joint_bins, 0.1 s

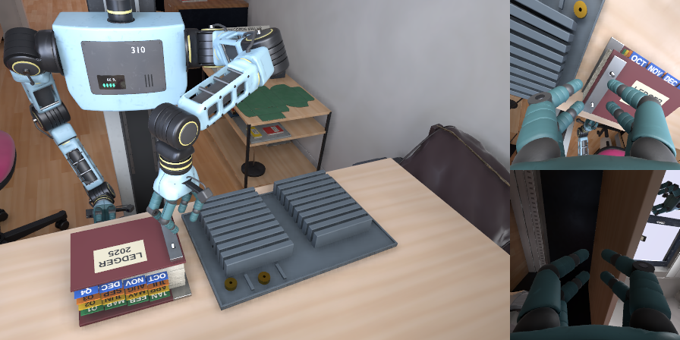R joints -34 8 -30 70 20 67 -30, 267 -111 622, 98 15 13, -15 12 98, 16, tips 19 -16 131, 19 17 131, -19 16 131, -19 -16 131. L joints 108 22 -112 79 -68 78 -4, 529 90 890, -2 -3 -100, 57 -82 1, 33, tips 19 24 131, 19 -25 131, -19 -25 131, -19 25 131. Torso joints 601. Base. Camera 1111 73 1438, -77 23 -59, 25 97 6

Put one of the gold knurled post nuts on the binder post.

128 128 128 128 128 128 128 38 128 128 128 128 128 128 128 128 128 128 128 128 128 128 124 119 132 125 157 77 128 128 128 128 128 128 128 128 128 128 128 128 128 128 128 128
